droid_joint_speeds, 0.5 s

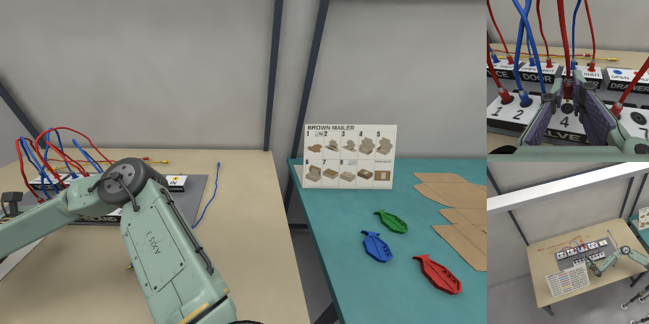R joints -35 107 -112 85 -142 98 112, 621 596 110, 96 16 -25, 17 -99 0, 14. Torso joints 619. Base. Camera 244 3 516, 82 2 -57, 3 -100 0

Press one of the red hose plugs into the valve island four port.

[0.00, -0.01, -0.01, 0.00, -0.01, 0.00, 0.01, 1.00, -0.001, 0.000, 0.000, 0.000]
